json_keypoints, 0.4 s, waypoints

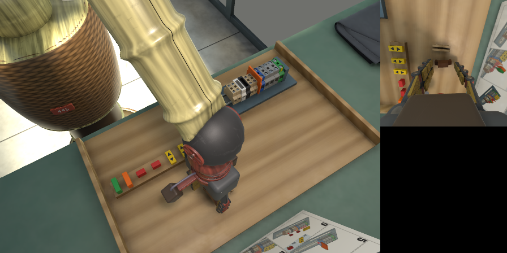R 583 304 50, 0 0 -100, 95 31 0, 61. Camera 738 235 644, -48 12 -87, 33 94 -5
{"arm": {"points": [582.7, 304.4, 170.2, 544.1, 292.0, 50.2, 621.1, 316.8, 50.1]}}

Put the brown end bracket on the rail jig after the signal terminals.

{"arm": {"points": [581.3, 303.3, 162.5, 553.5, 295.1, 42.3, 609.7, 312.8, 42.6]}}
